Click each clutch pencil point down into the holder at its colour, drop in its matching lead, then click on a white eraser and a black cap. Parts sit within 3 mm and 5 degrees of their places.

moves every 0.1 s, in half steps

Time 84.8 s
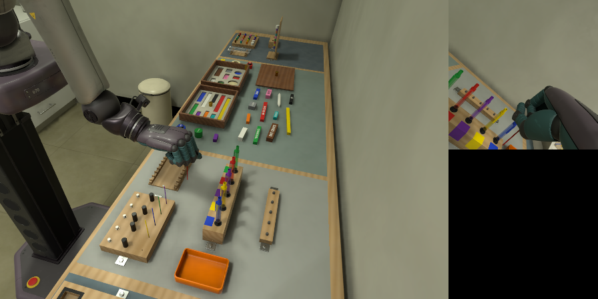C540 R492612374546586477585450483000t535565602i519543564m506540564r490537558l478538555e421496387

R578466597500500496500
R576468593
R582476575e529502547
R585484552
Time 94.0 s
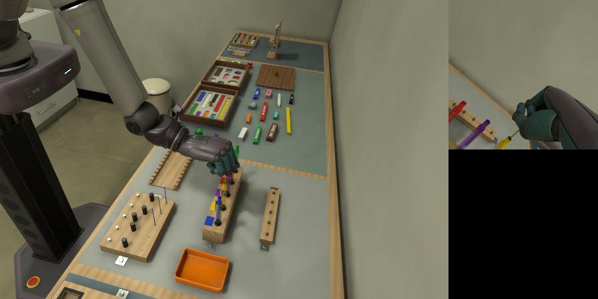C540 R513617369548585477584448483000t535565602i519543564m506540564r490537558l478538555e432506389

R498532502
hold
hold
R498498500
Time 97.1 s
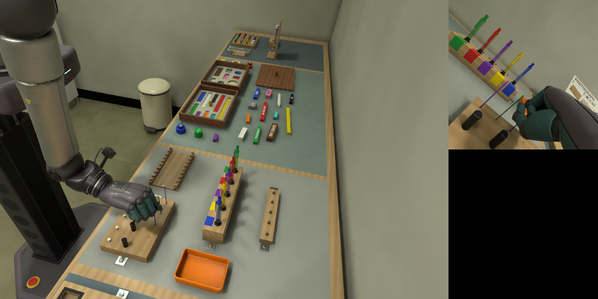C540 R468646359545587478586451483000t535565602i519543564m506540564r490537558l478538555e428527367

R529506493
hold
hold
hold
hold
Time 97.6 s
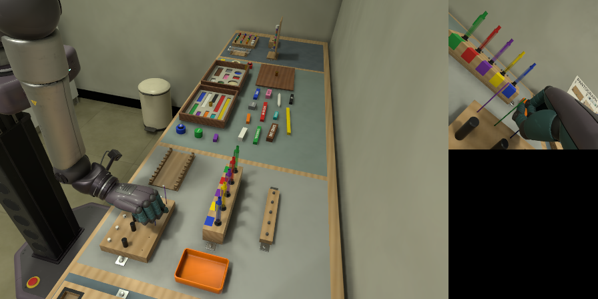C540 R470647359545587478586451483000t535565602i519543564m506540564r490537558l478538555e429528368

R498484502
R498470502
R498454502
R498444500
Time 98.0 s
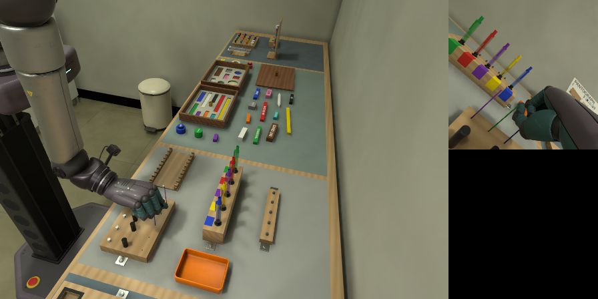C540 R470641359545587478586451483000t535565602i519543564m506540564r490537558l478538555e428524369

R498426500
R504408500
R522396502
R546394503500500498500
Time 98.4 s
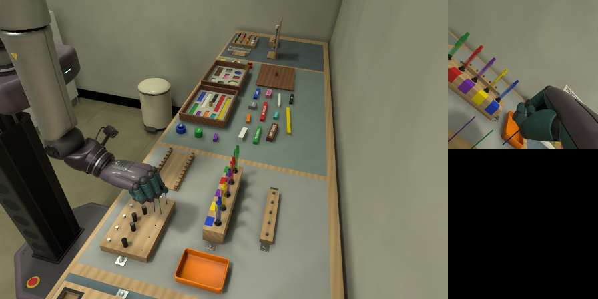C540 R472626359545586478586451483000t535565602i519543564m506540564r490537558l478538555e423509375

R574406504
R594418504500500496500
R604428505
R606434504498500496500
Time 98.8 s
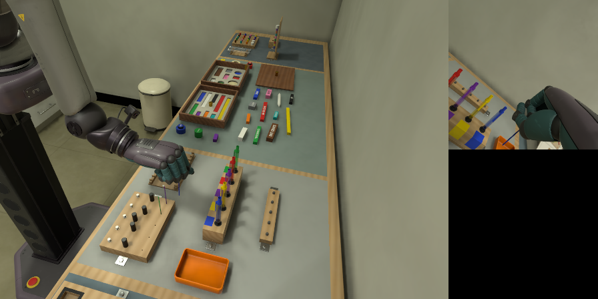C540 R489611359546586478585450483000t535565602i519543564m506540564r490537558l478538555e420497384

R607448500498500496500
R601466493
R584486489
R562498489
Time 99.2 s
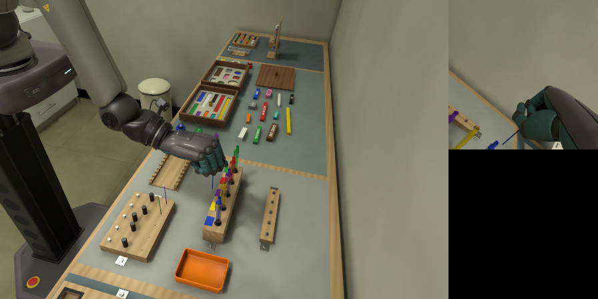C540 R506606358547585477584449483000t535565602i519543564m506540564r490537558l478538555e423496389

R533502492
R513502495
hold
R498498500
hold
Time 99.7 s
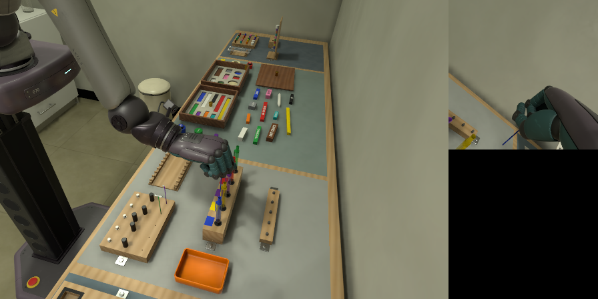C540 R509606357548585477584448483000t535565602i519543564m506540564r490537558l478538555e425498389

R498500500
R498514500
R496526498
R496532498
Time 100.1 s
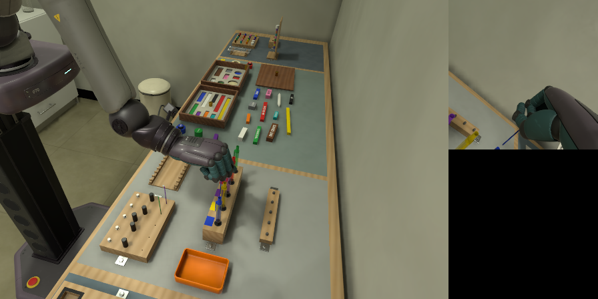C540 R509608357548585477584448483000t535565602i519543564m506540564r490537558l478538555e426500388

R498530500
R498532500
R498542502
R498548500
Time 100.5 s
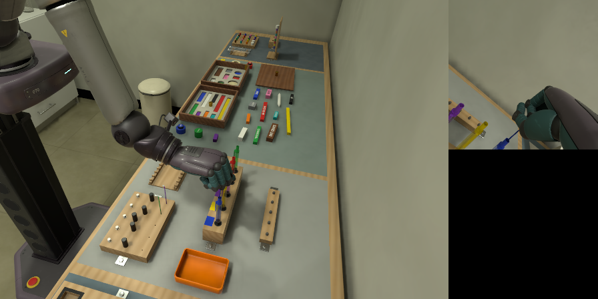C540 R509616357548585477584448483000t535565602i519543564m506540564r490537558l478538555e429504386

R498548502
R498532500
hold
hold
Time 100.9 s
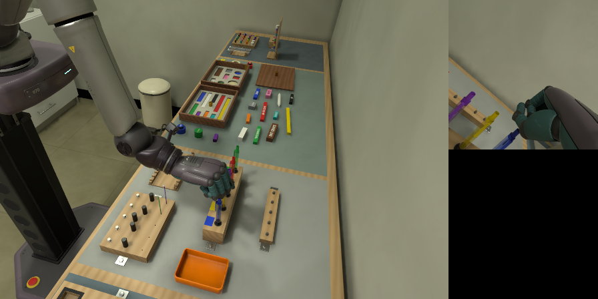C540 R509621357548585477584448483000t535565602i519543564m506540564r490537558l478538555e432510385

hold
R481498506e491496493
R465498510e487492491
R448498512e485488492
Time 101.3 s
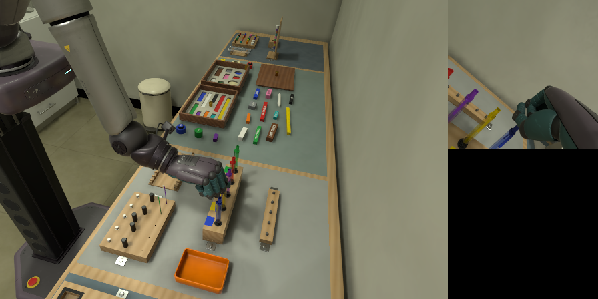C540 R506621358548585477584448483000t535565602i519543564m506540564r490537558l478538555e431509384

R440500516
R427508520
R413516525500500502500
R400520527
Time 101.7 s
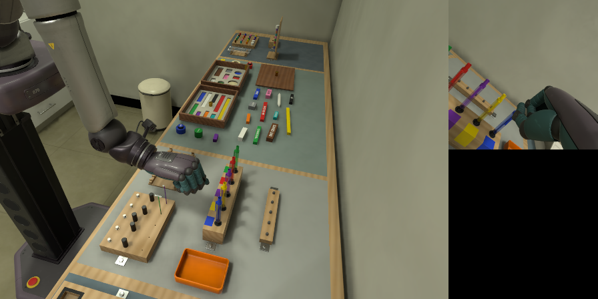C540 R493623362547585477584449483000t535565602i519543564m506540564r490537558l478538555e428507383

R394522531502500504500
R392524530
R392526530502500504500
R402530529
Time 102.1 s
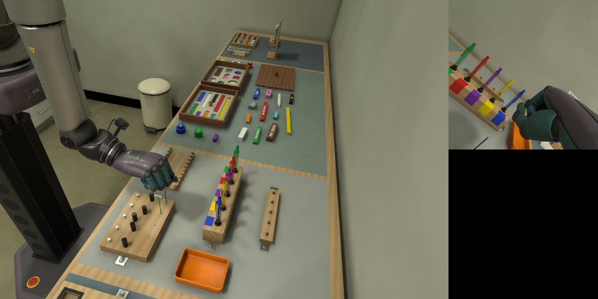C540 R474627367546586477585451483000t535565602i519543564m506540564r490537558l478538555e427508380

R415536525
R442542516
R469542509
R488528503
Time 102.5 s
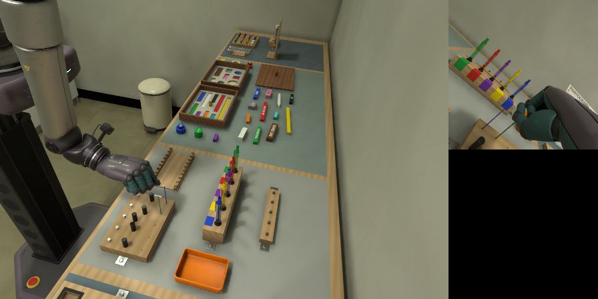C540 R465635370545586478585451483000t535565602i519543564m506540564r490537558l478538555e428516375

hold
hold
hold
R500520500
R504542498
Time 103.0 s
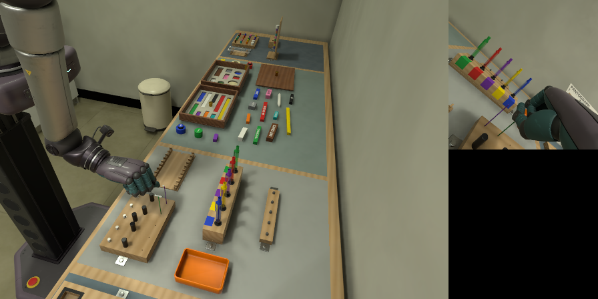C540 R464636370545586478585451483000t535565602i519543564m506540564r490537558l478538555e429519374

R517558496
R529556493
R539540490
R539522490
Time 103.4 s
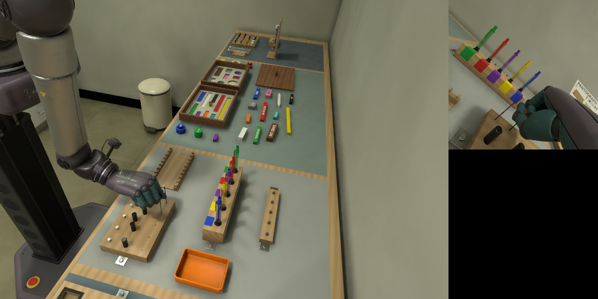C540 R469646368545586478585451483000t535565602i519543564m506540564r490537558l478538555e432528372

R529506493
hold
hold
hold
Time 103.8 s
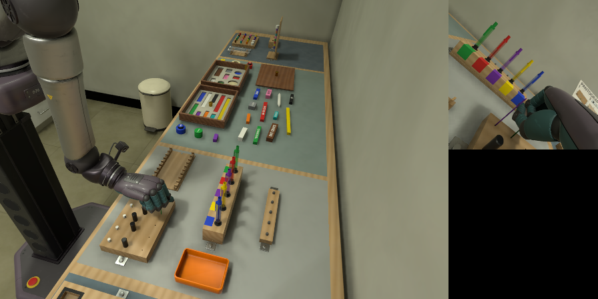C540 R473647368545586478585451483000t535565602i519543564m506540564r490537558l478538555e433529373

R498484500
R498470500
R498456500
R498446502
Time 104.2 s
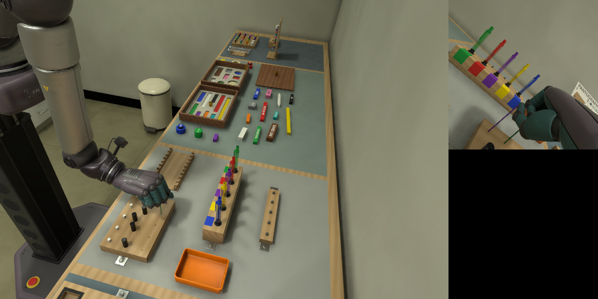C540 R473642367545586478585451483000t535565602i519543564m506540564r490537558l478538555e432524374

R500426502
R502408504
R518400520
R538404538
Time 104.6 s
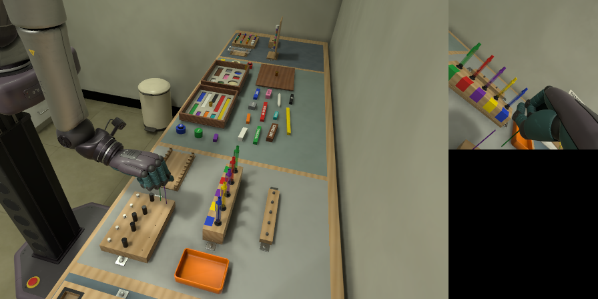C540 R474626369545586477585451483000t535565602i519543564m506540564r490537558l478538555e427509379

R559424563
R574442577500500498500
R581456585
R585458586
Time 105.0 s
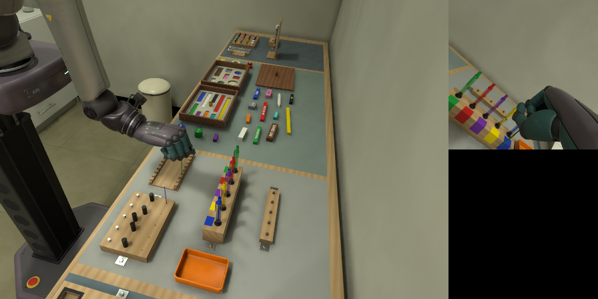C540 R488616382546586478585450483000t535565602i519543564m506540564r490537558l478538555e427499392

R585458588500500498500
R585458586498500496500
R583458586
R586460582
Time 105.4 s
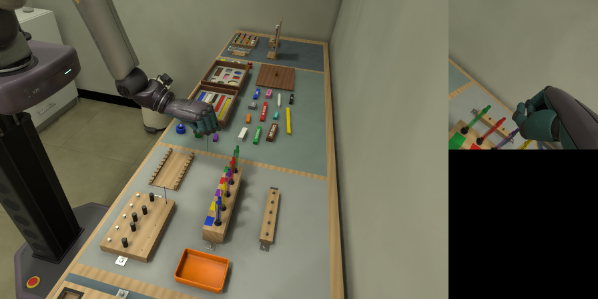C540 R503609397547585477584449483000t535565602i519543564m506540564r490537558l478538555e430495404

R590470564500500498500e516500540
R590480542
R579494515
R559502498
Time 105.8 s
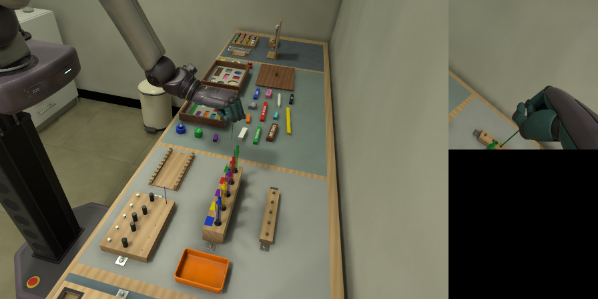C540 R519606405547585477584449483000t535565602i519543564m506540564r490537558l478538555e433496410

R533504494
hold
R500498496
hold
hold
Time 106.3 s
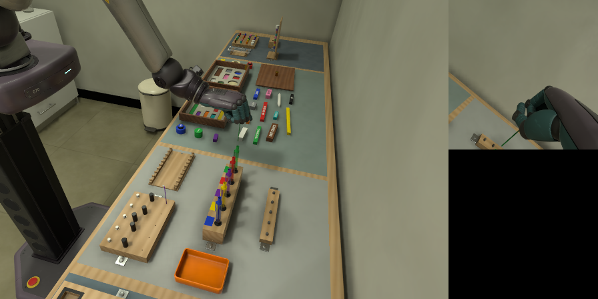C540 R522607404547585477584449483000t535565602i519543564m506540564r490537558l478538555e434498410

hold
hold
hold
R496498498
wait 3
R498514498
R498526496
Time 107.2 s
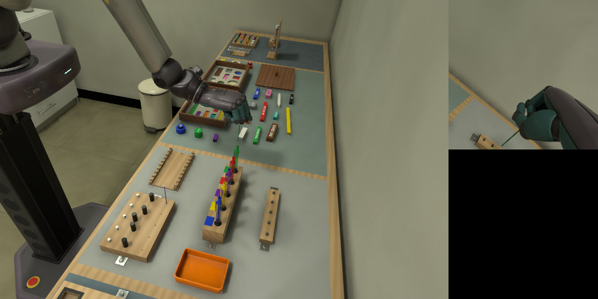C540 R522607404547585477584448483000t535565602i519543564m506540564r490537558l478538555e434498410

R498532496
R498528498
R498532500
R498542500
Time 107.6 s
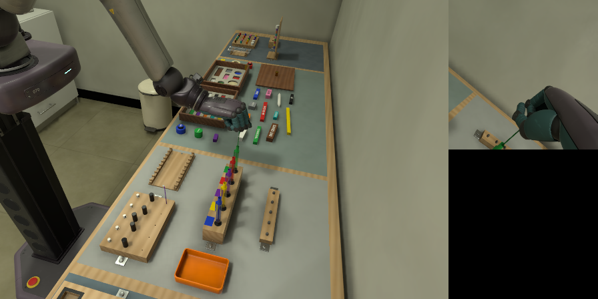C540 R522613403547585477584448483000t535565602i519543564m506540564r490537558l478538555e438502409

R498550498
R498546498
R496530500
R496514500
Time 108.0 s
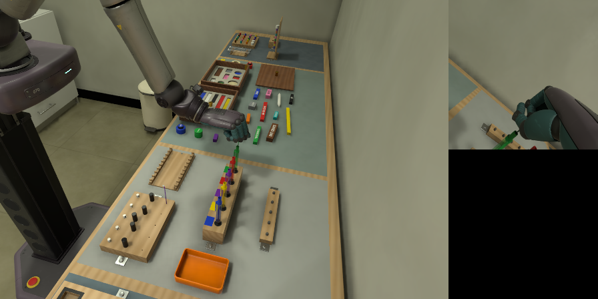C540 R522621403547585477584449483000t535565602i519543564m506540564r490537558l478538555e442509408

hold
hold
hold
R479498504
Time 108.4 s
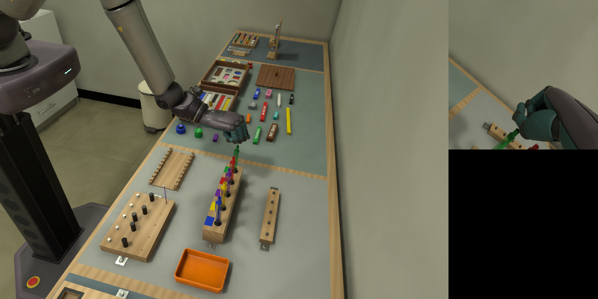C540 R522621403547585477584449483000t535565602i519543564m506540564r490537558l478538555e442509408

R461498508
R443498508
R436500501
R424508480
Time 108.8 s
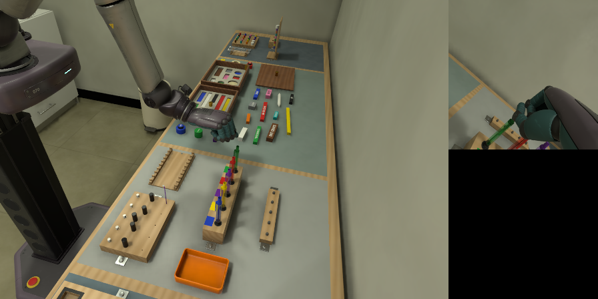C540 R512621404547585477584448483000t535565602i519543564m506540564r490537558l478538555e441507408

R412512458
R402516443500500502500
R396516436
R392518436502500502500e481506440
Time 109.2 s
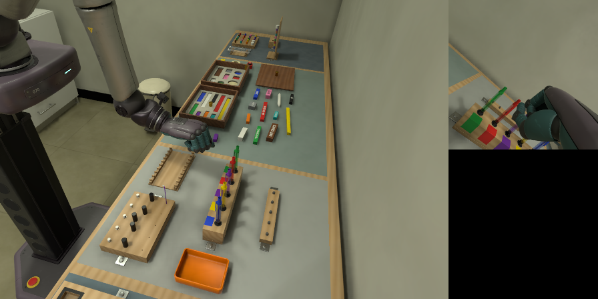C540 R495624394547585477584449483000t535565602i519543564m506540564r490537558l478538555e439507402

R392518436502500502500
R393518434502500502500
R394520436
R402524443502500502500
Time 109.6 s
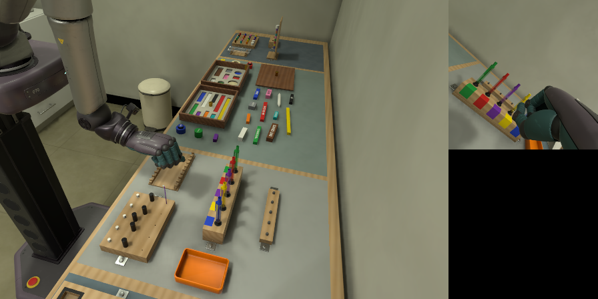C540 R479627385546586478585450483000t535565602i519543564m506540564r490537558l478538555e435509391

R415530452
R439538469500500502500
R465542486
R486530496
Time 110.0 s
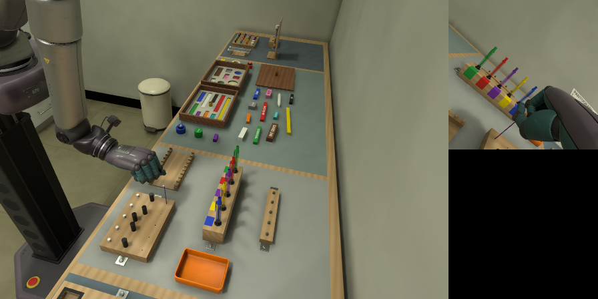C540 R467634378545587478585451483000t535565602i519543564m506540564r490537558l478538555e435516383

R496514500
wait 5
R498500502
hold
hold
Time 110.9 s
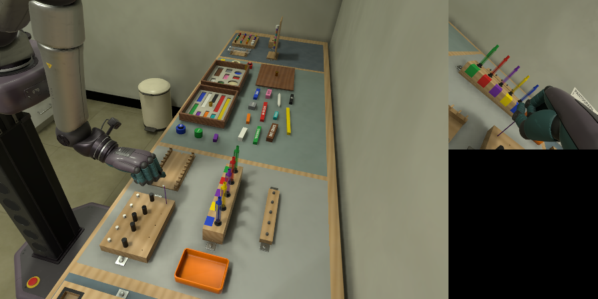C540 R467635378545586478585451483000t535565602i519543564m506540564r490537558l478538555e436519382

R500520500
R504540500
R516556498
R529556493
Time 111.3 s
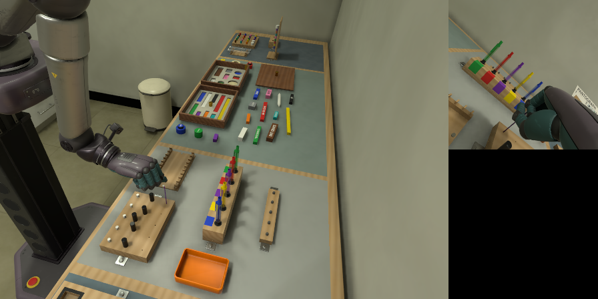C540 R468641378545587478586451483000t535565602i519543564m506540564r490537558l478538555e438525381

R537542490
R539522490
R529506495
R514500498
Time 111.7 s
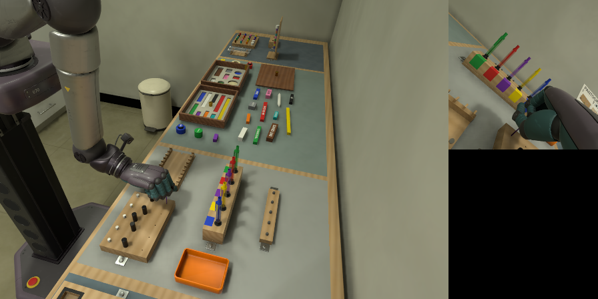C540 R475647377545586478585451483000t535565602i519543564m506540564r490537558l478538555e440529381

hold
hold
hold
R498484500
R498468500
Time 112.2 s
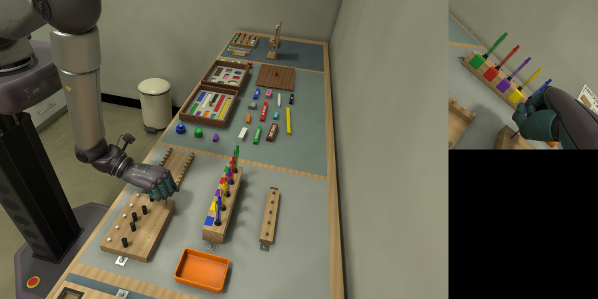C540 R475646376545587478585451483000t535565602i519543564m506540564r490537558l478538555e440529382

R498452500
R498444500
R498424500
R504404502
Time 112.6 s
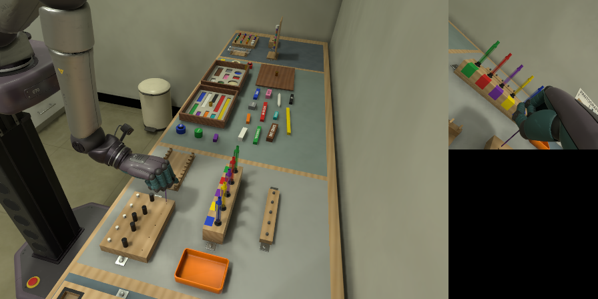C540 R475637376545586478585451483000t535565602i519543564m506540564r490537558l478538555e437519384

R523394507
R551396512500500498500
R579410517
R596422523500500496500
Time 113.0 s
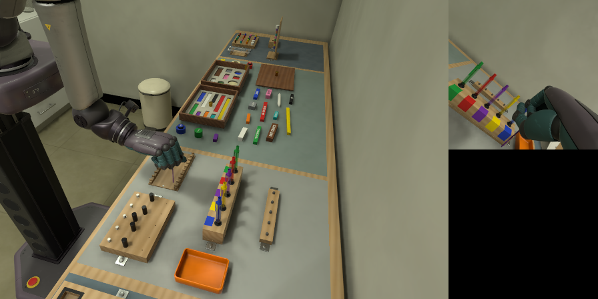C540 R483619378546586478585451483000t535565602i519543564m506540564r490537558l478538555e429501392

R606430526498500496500
R608434524
R609448516
R604464503500500498500
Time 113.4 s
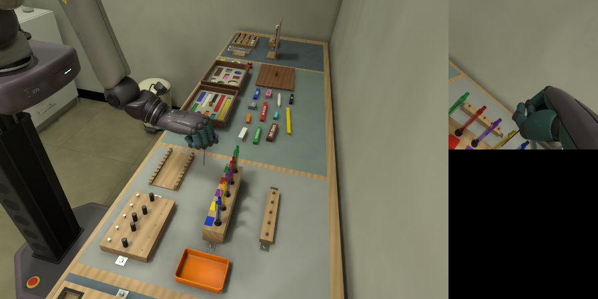C540 R502608382547585477584449483000t535565602i519543564m506540564r490537558l478538555e427494401

R587484494
R564498489
R535502492
hold
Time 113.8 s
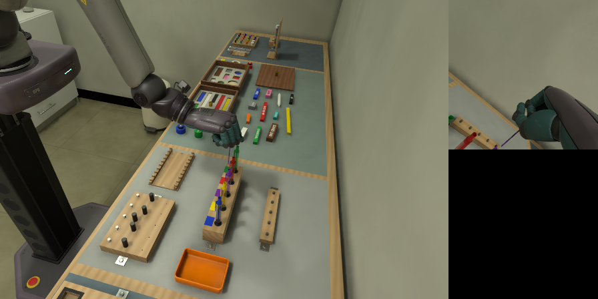C540 R515607381547585477584449483000t535565602i519543564m506540564r490537558l478538555e430496402

hold
R496500500
hold
hold
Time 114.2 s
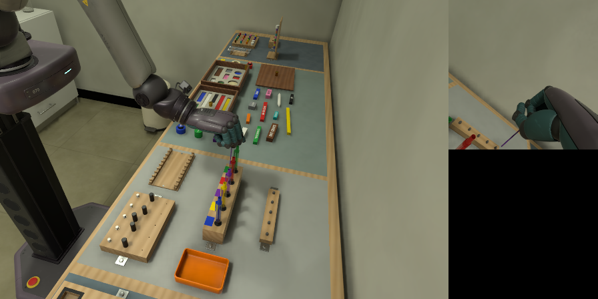C540 R516606380547585477584449483000t535565602i519543564m506540564r490537558l478538555e431497402

hold
hold
hold
R496498498
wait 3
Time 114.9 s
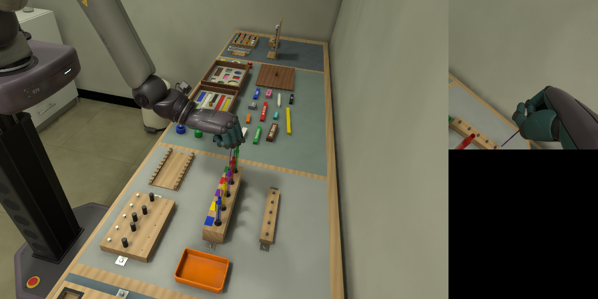C540 R515606380547585477584449483000t535565602i519543564m506540564r490537558l478538555e431497402

R500512500
R500526500
R500532500
R500528500
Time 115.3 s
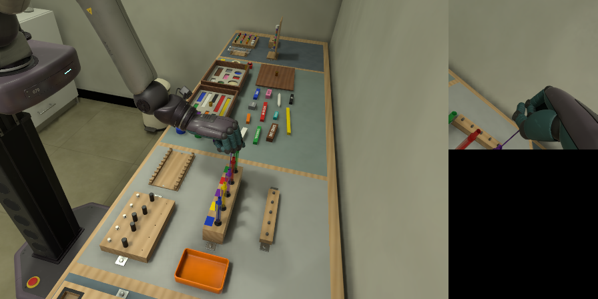C540 R516610380547585477584449483000t535565602i519543564m506540564r490537558l478538555e433499401

R498532500
R498540500
R498548500
R498546500
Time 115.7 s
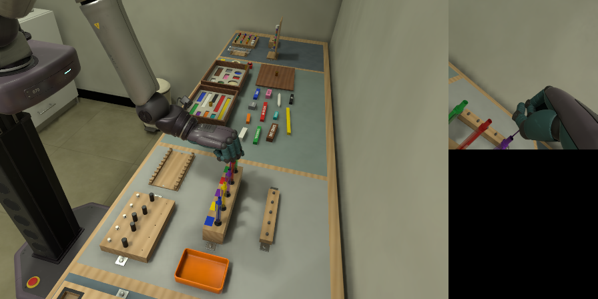C540 R516617380547585477584449483000t535565602i519543564m506540564r490537558l478538555e436505400

R498532500
hold
hold
R496498500
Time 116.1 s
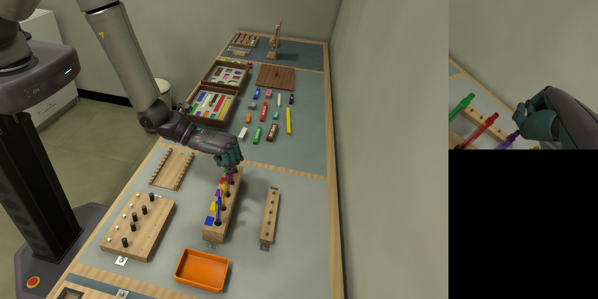C540 R516621380547585477584449483000t535565602i519543564m506540564r490537558l478538555e439508399

hold
R494498499
R481498504
R465498508
R450496513
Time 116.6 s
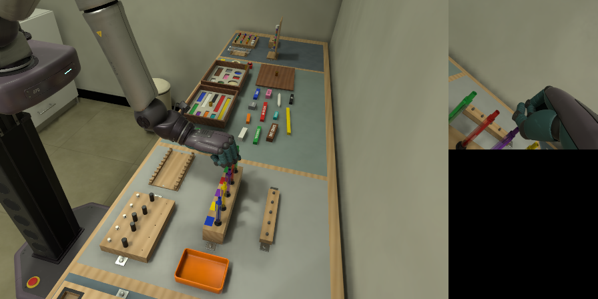C540 R513621381547585477584449483000t535565602i519543564m506540564r490537558l478538555e438507399

R440492514
R434478515e476470495
R432464517
R440460516
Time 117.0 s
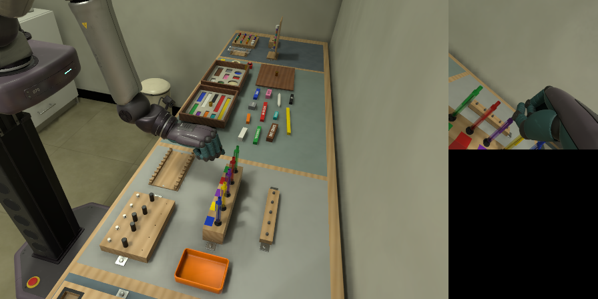C540 R503618384548585477584448483000t535565602i519543564m506540564r490537558l478538555e434502399

R452466513
R471480507
hold
hold
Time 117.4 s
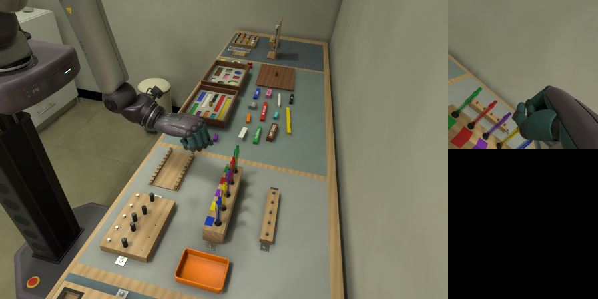C540 R496614385547585477584449483000t535565602i519543564m506540564r490537558l478538555e431498400

hold
Ri499500500
Rt500494506i499495512m500500501
Rt498473519i500499539m500501503r500501501l501500500
Rt490447524i500528558m501501504r500500502l501500502
